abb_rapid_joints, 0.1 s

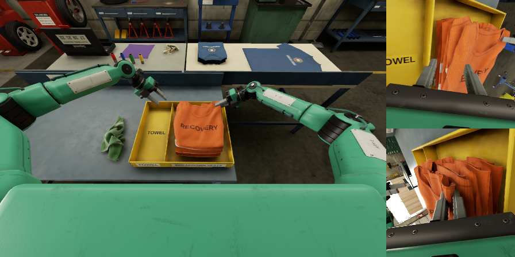R joints 63 41 -80 73 -48 56 -171, 671 -147 932, 0 84 -54, -4 -54 -84, 9. L joints 79 47 -88 90 111 -62 34, 636 174 1009, 0 -57 -82, -1 -82 57, 51. Torso joints 718. Base. Head 0 56. Camera 128 0 1496, 56 0 -83, 0 -100 0
T_ROB_R: MoveAbsJ [63.3,40.9,-80.2,72.9,-48.0,55.8,-171.4], vmax, fine, tool0;
T_ROB_R: g_MoveTo 9.5;
T_ROB_L: MoveAbsJ [78.8,47.3,-87.7,90.4,110.8,-61.7,34.0], vmax, fine, tool0;
T_ROB_L: g_MoveTo 50.5;
Set_torso [717.5];
Set_base [0.0,0.0,0.0];
Set_head [0.0,55.9];

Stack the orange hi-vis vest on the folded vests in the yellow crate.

T_ROB_R: MoveAbsJ [63.0,41.2,-79.6,73.7,-47.6,55.1,-171.5], vmax, fine, tool0;
T_ROB_R: g_MoveTo 22.7;
